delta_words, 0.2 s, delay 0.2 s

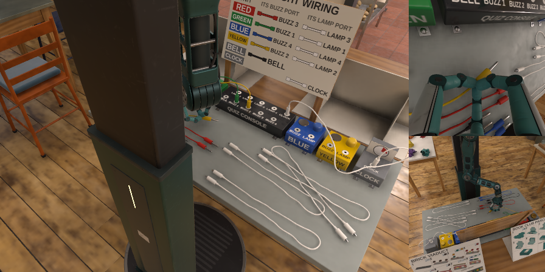R -3 753 858, 49 86 -16, 14 -26 -96, 1, tips 0 -10 136, 6 3 132, -8 5 137. Base. Camera 781, 0 70 71, 100 -1 0

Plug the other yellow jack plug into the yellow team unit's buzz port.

R right 1 up 1 tipaway 0 close 1t500515490i489494492m519489484 B500500500
